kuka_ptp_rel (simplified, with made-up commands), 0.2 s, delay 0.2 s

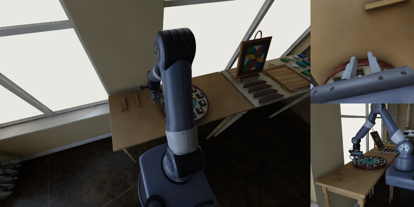R joints 2 42 95 0 43 83, 489 -16 75, 0 0 -100, 100 8 0, 31. Torso joints 516. Base. Camera 10 131 734, 56 -18 -81, -30 -95 0

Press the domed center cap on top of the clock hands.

PTP_REL {A1 -6.30, A2 2.25, A3 -3.31, A4 0.29, A5 0.91, A6 4.73}
